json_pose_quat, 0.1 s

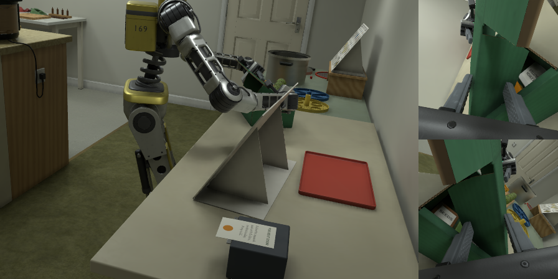R 467 -43 117, 2 97 -23, 51 18 84, 49. L 460 197 118, 7 -97 -22, -51 16 -84, 49. Base. Camera -36 -1641 542, 15 92 -36, 99 -12 10
{"right": {"position": [0.467, -0.043, 0.117], "rotation": [0.156, -0.212, -0.754, -0.602], "gripper": 0.049}, "left": {"position": [0.460, 0.197, 0.118], "rotation": [0.139, 0.231, -0.748, 0.607], "gripper": 0.049}, "base": [0.000, 0.000, 0.000]}

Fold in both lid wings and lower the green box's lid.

{"right": {"position": [0.466, -0.047, 0.114], "rotation": [0.170, -0.182, -0.797, -0.551], "gripper": 0.054}, "left": {"position": [0.459, 0.200, 0.117], "rotation": [0.152, 0.200, -0.792, 0.557], "gripper": 0.055}}
